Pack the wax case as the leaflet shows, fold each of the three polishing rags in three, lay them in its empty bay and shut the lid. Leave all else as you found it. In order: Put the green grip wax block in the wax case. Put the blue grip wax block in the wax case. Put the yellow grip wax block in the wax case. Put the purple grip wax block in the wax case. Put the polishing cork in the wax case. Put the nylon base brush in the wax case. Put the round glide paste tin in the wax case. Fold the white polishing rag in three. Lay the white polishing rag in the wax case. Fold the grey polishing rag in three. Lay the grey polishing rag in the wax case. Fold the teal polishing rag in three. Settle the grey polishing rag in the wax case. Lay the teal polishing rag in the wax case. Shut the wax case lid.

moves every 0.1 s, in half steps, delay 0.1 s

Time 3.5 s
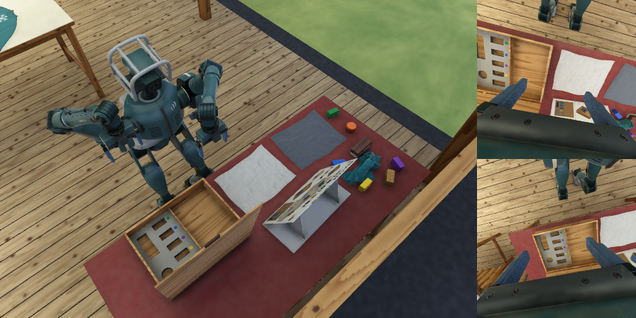C555 R389758440500600500577500564110e328739461 L470781458499600500577501564110e466744531

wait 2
B501502500
B502505500
B503508500
B503511500
B504513500
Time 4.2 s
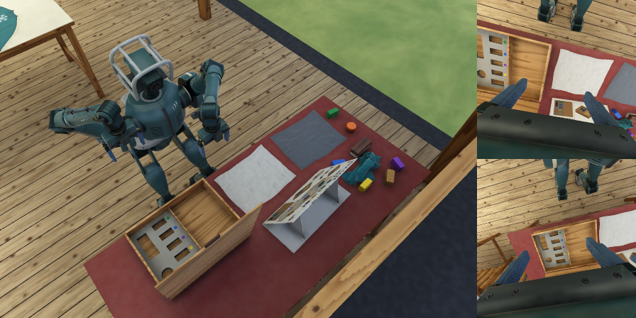C555 R392758441500600501577500564110e330739463 L472781459499600500577501564110e469744532

B505515500
B506517500
B506520500
B507522500
B508524500
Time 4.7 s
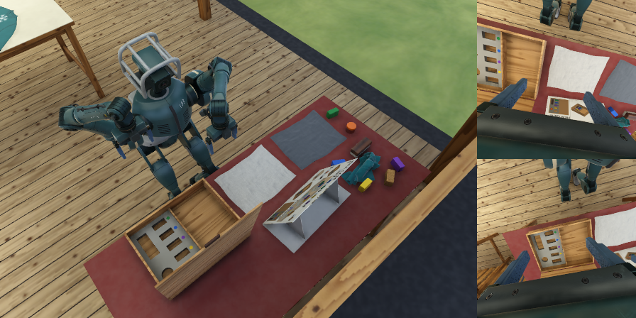C555 R400758444500600501577500564110e337739465 L480781463499600500577501564110e476744535

B509526499
B509528499
B510530500
B510532500
B511534500
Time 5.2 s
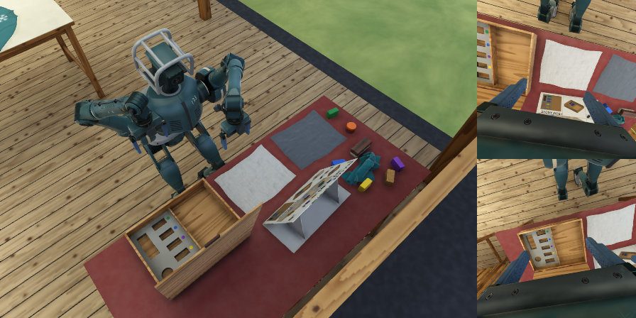C555 R416758450500600500577500564110e354739472 L496781469499600500577501564110e493744542

B511535500
B512536500
B512537500
B513538500
B513540500
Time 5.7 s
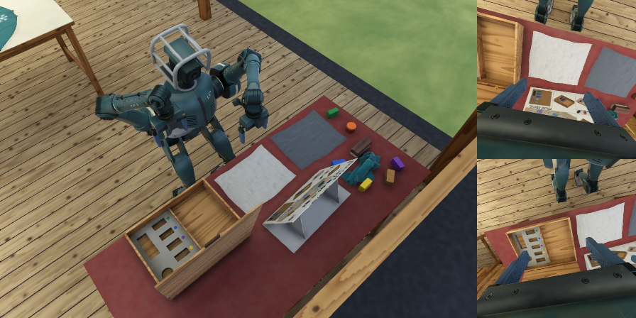C555 R432758457500600501577500564110e369739478 L513781475499600500577501564110e508744548

B513540499
B513541499
B514542500
B514542500
B514542500
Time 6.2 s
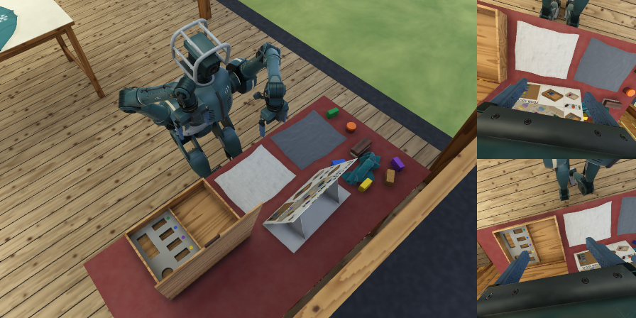C555 R453758465500600500577500564110e390739487 L534781484499600500577501564110e529744556

B513541500
B513541500
B514541499
B514541499
B513540500
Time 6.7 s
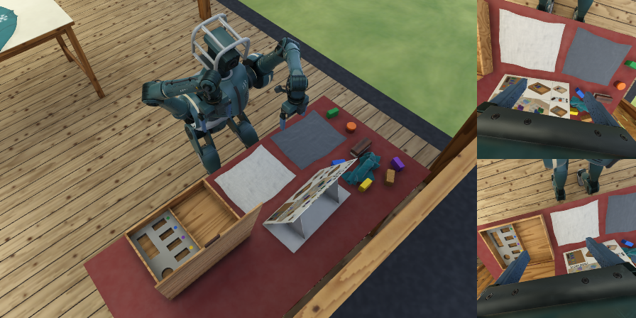C555 R474758474500600500577500564110e411739495 L555781492499600500577501564110e550744564

B513540500
B512538500
B512538500
B512536500
B512534500
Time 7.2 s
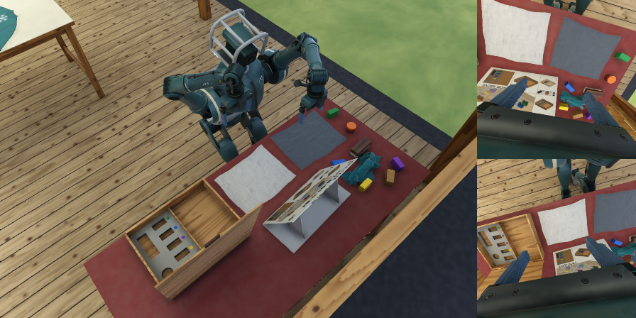C555 R494758482500600500577500564110e431739503 L575781500499600500577501564110e570744572

B511533499
B510531499
B509530500
B509528500
B509526500
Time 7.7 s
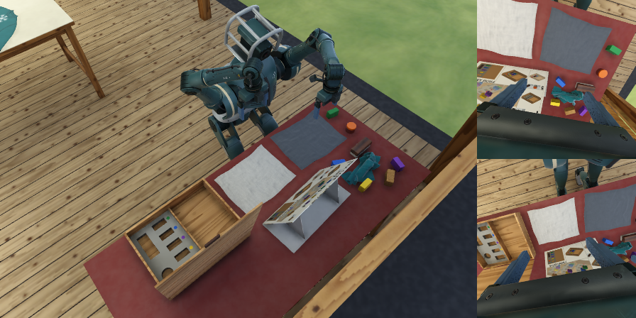C555 R510758488500600500577500564110e448739510 L591781506499600500577501563110e587744579

B508524500
B507521500
B506519500
B506517500
B505515500
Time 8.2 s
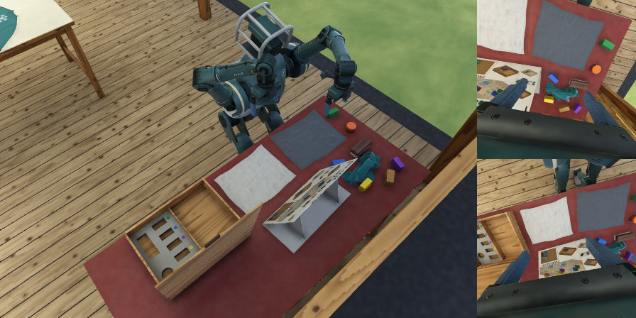C555 R522758493500600500577500564110e460739514 L602781511499600500577501563110e599744583

B504512500
B503510500
B502507500
B501505500
hold
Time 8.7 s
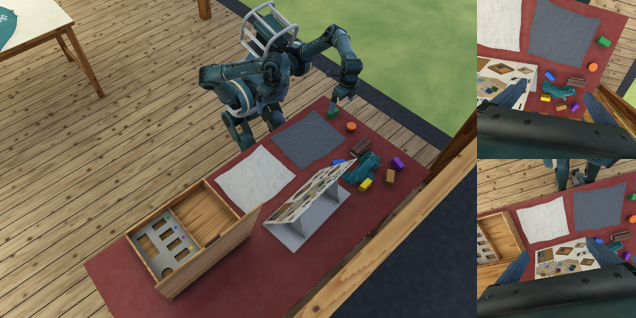C555 R527758495500600500577500564110e466739517 L608781513499600500577501563110e605744586

hold
hold
L503512516500502500500e519498519
L510528535500504500495e540496540
L519542554500506500500
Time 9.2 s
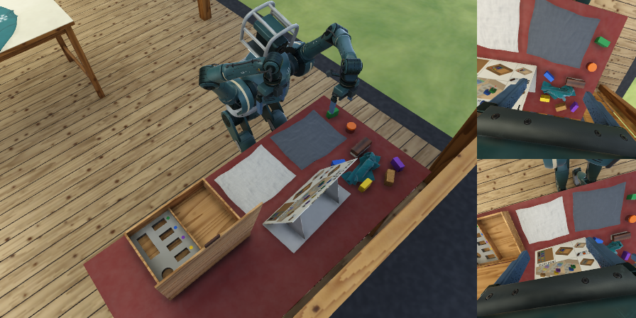C555 R527758495500600501577499564110e466739517 L608783515499600500578500563110e606744587

L521554567500506500496
L520560576500506500500e568510578
L522560578500508500496e573522575
L525560575500508500500
L522562576500508500497
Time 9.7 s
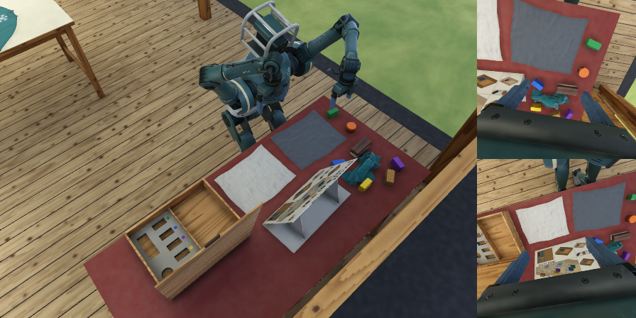C555 R527758495500600501577500564110e466739517 L614797533499600499582501558099e622745606

L520562576502508501500e554536567
L522560576502508501497e552544567
L525560575502508501500e542540568
L522560576501508498497e539544571
L520560576501508498500e539554569
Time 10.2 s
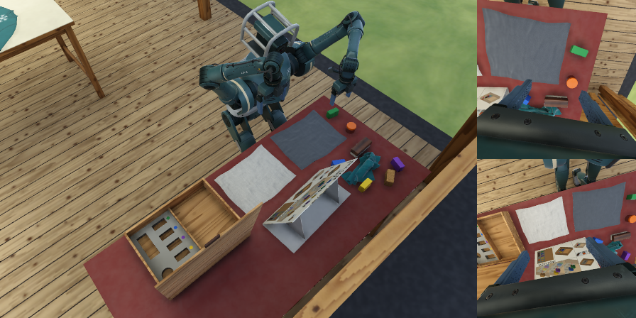C555 R527758495500600501577500564110e466739517 L620814553499600500586501552090e635754624

L522562576502508501497e539570569
L523562574502508501500e533572569
L520564569500506500500
L512572556500504500500
L506582542e518566537
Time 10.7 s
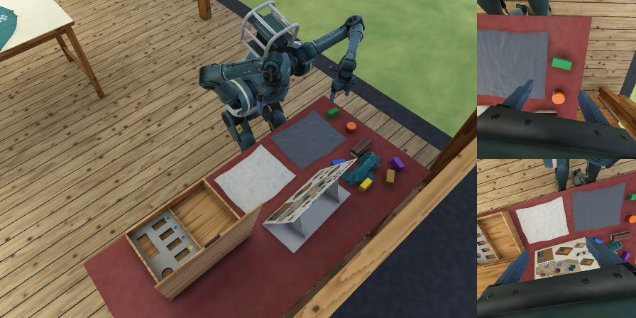C555 R527758495500600501577500564110e466739517 L625830572500600499589500546087e644771643

L502580528e517562520
L498568518e513552511
L499550510e509534505
L500534506
L499518504500502500500
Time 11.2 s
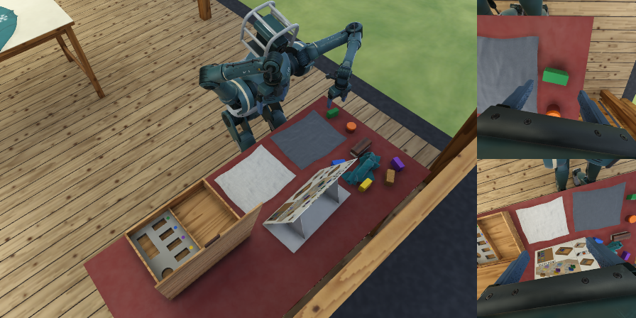C555 R527758495500600500577500564110e466739517 L625848578500600500589500546087e648786649

hold
hold
hold
L500510500
L498524499
L496542501
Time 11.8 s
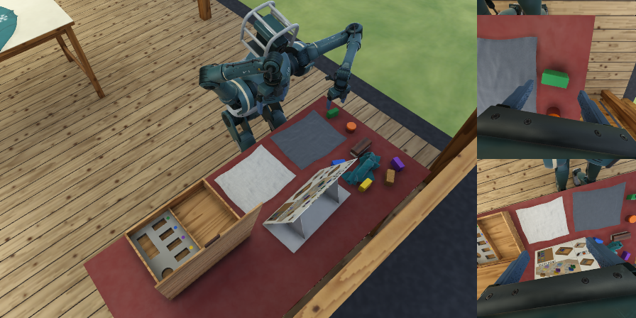C555 R527758495500600500577500564110e466739517 L625852578500600500589500545087e649787648

L495552503e508526494
L495552503
L497542501
L498530499
L498520499
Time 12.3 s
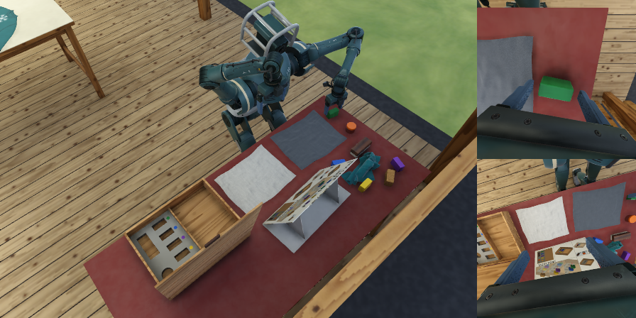C555 R527758495500600500577500564110e466739517 L624862579500600500589500545087e650791647

L499512502500498500500
L500504500
hold
hold
L500498500500500500496
hold
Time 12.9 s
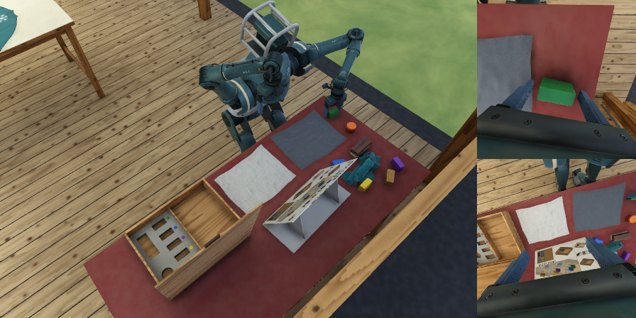C555 R527758495500600500577500564110e466739517 L623865579500600500589500546087e650792646

L500500500
L500500500500500500496
hold
L500500500500500500496
hold
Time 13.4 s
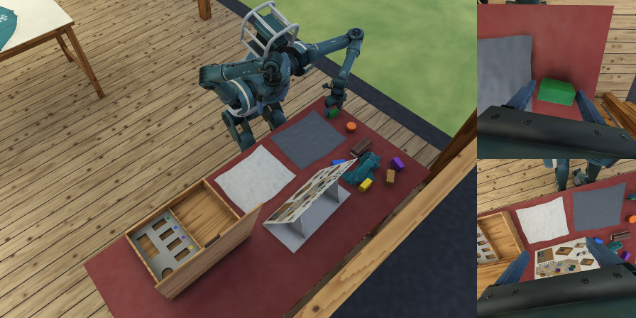C555 R527758495500600500577500564110e466739517 L623864579500600500589500546075e650792646

L500500500500500500496
hold
L500500500500500500496
hold
L500500500500500500496
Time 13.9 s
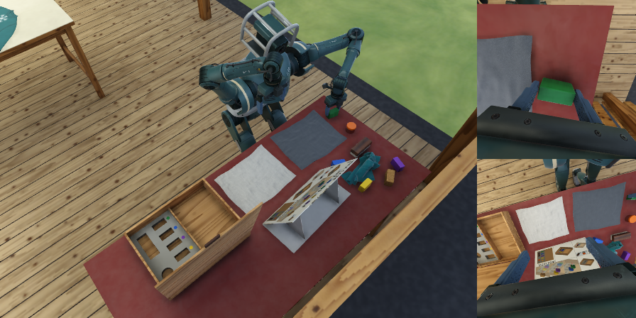C555 R527758495500600500577500564110e466739517 L623864579500600500589500546067e650792646

hold
L500500500500500500496
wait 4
L500482500
L500462500
L501438496
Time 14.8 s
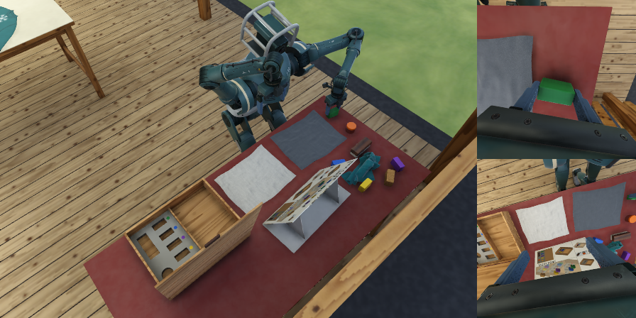C555 R527758495500600500577500564110e466739517 L624862579500600500589500546064e650791646

L499422489
L501422471500492500500
L502430454500484500500e499450458
L502434442500480500500
L501436437500480500500
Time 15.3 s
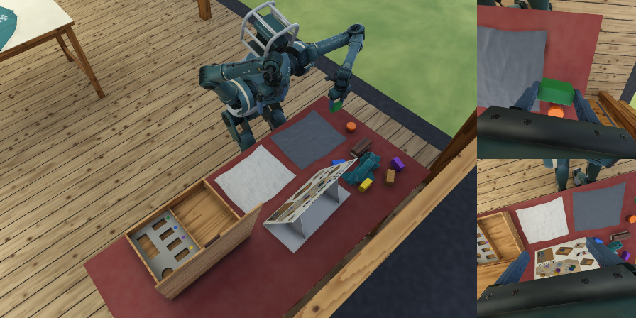C555 R527758495500600500577500564110e466739517 L624843572500600500585500552064e649784643

L502446442500482500500
L501454450498486499500
L501466465498490499500
L501476477500492500500
L500488487
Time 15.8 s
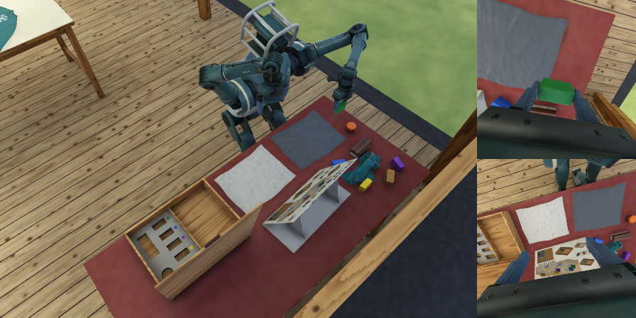C555 R527758495500600500577500564110e466739517 L624831559500600500578500563064e648774630

hold
hold
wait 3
R498500499
R492500498501504498500
R487500496501506498500
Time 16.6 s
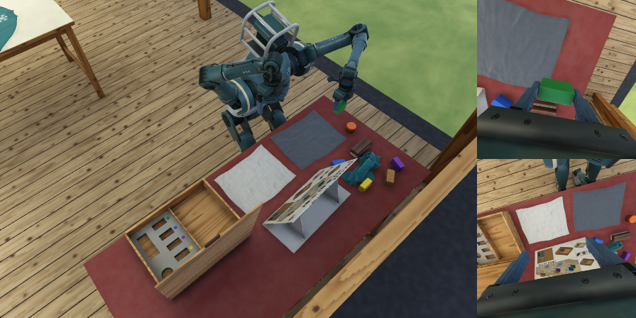C555 R527758495500600501577500564110e466739517 L624830558500600500577500564064e648773629

R479500493499510496500
R472502489500514494500e472506510
R464502487500516494500e466508515
R458504487502518492500e460512515
R452508485503522490500e452518512
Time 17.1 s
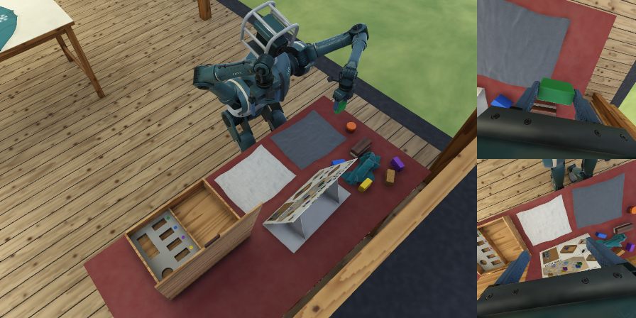C555 R519759492506600501585495553110e458741519 L624830558500600500577500564064e648773629

R446512485504524489500e447522515
R442516484506526487500e443526514
R442520486507526485500e441532515
R442526486509526484500e439540512
R443534488512526483500e440546511
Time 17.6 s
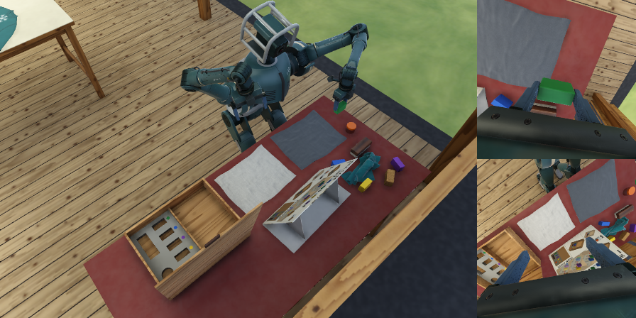C555 R506763489518598503592482534110e446747522 L624830558500600500577500564064e648773629

R447540490514526481500e441552509
R452546491517524480500e442558505
R462554494521522481500e446566500
R471560497523520480500e451570495
R483564501523516480500e459574491
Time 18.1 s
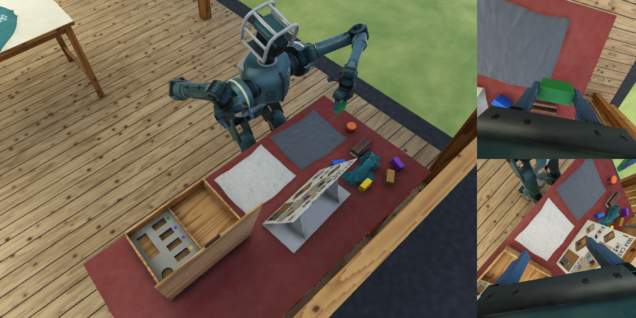C555 R494775487536592513592463509110e430762524 L624830558500600500577500564064e648773629

R496564505525512481500e465578485
R512564510526506483500e477578474
R525562514528502484500e484578470
R534560519526498485500e492578466
R542554520523494488500e502572459
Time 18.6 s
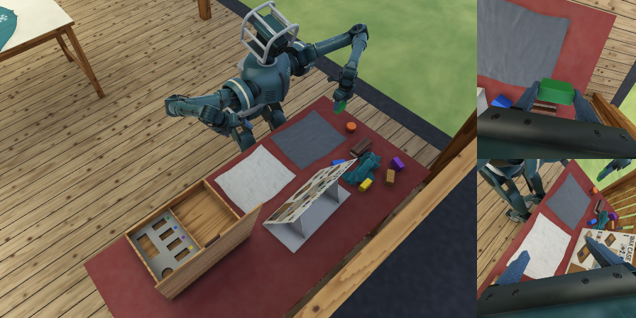C555 R496791489552580530585448492110e422782519 L624830558500600500577500564064e648774629

R547548517519490491500e513566452
R550542514516488495500e523558446
R551536510509486497500e531550441
R549530503504484501500e539538441
R550526495499482504500e546524441
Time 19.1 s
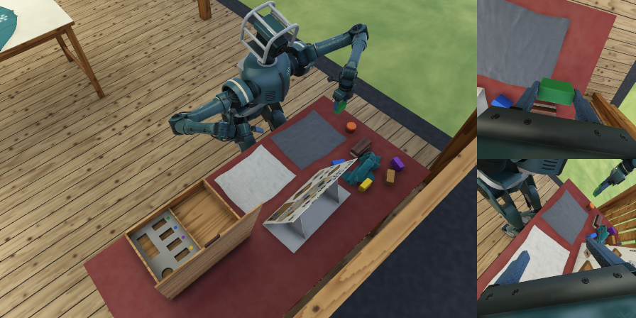C555 R509802493552572546583444494110e426799507 L624830558500600500577500564064e648774629

R551524491494482505500e553516443
R552518489489482507500e552502447 Le500500500
R550514488486484510500e557488453
R552510489481484513500e558476455
R551508491480484517500e559466460
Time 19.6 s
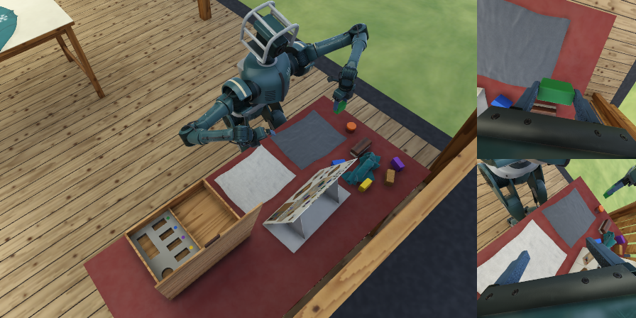C555 R522807490539579548586450511110e439802492 L624830558500600500577500564064e648774629

R541506490478488516500e551462470
R537502489476490516500e550458476
R531500489476492516500e543458482
R527496488476494518500e542452488
R523494486476496516500e538450493
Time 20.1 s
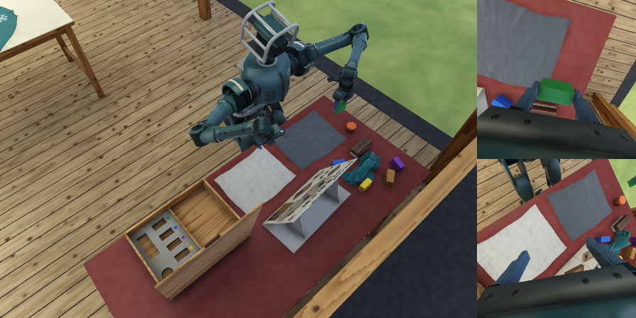C555 R532808487522592533590468528110e453792484 L624830558500600500577500564064e648773629

R517492485476496516500e534450498
R514490483476498516500e529452503
R509488484479500514500e523456505
R507488485479500512500e521460507
R505488485482500511500e517464507
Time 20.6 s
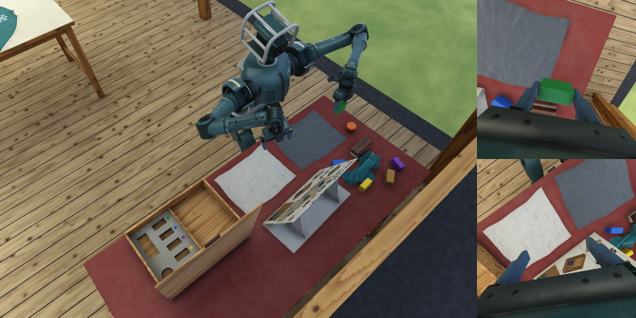C555 R536806483508599514593488535110e461779484 L624830558500600500577500564064e648774629

R502488486484502510500e514470509
R501490490487502507500e510474509
R500492492490502505500e506482506
R500494494492502504500e505486504
R499496496
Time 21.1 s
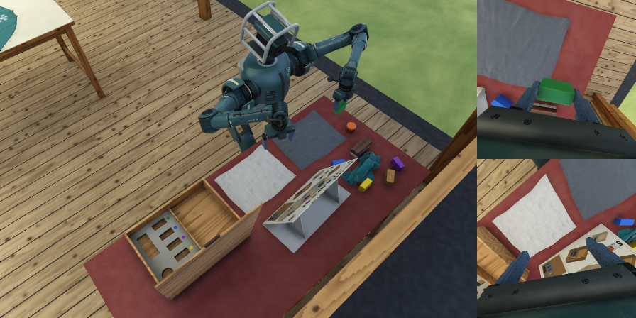C555 R536803480501600501594499534110e464772486 L624830558500600500577500564064e648773629

hold
hold
hold
R518506508
R538514514500502500494
R562522524500504500500
